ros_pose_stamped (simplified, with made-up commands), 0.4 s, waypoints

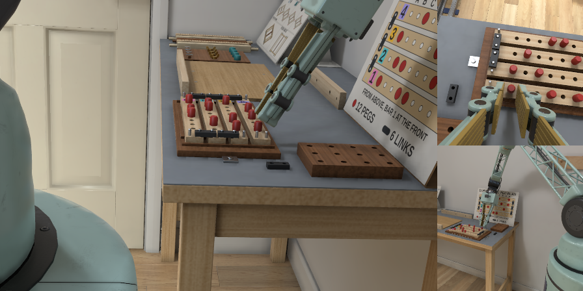R 693 -351 67, 1 47 -89, 100 -1 0, 21. Camera -285 -147 327, 94 -12 -32, -10 -99 6
pose: {position: {x: 0.6930, y: -0.3511, z: 0.0667}, orientation: {x: -0.691, y: -0.682, z: -0.172, w: 0.167}}
gripper: {position: 0.0208}

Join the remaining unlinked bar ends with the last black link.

pose: {position: {x: 0.5978, y: -0.3479, z: 0.0719}, orientation: {x: -0.707, y: -0.707, z: -0.017, w: 0.017}}
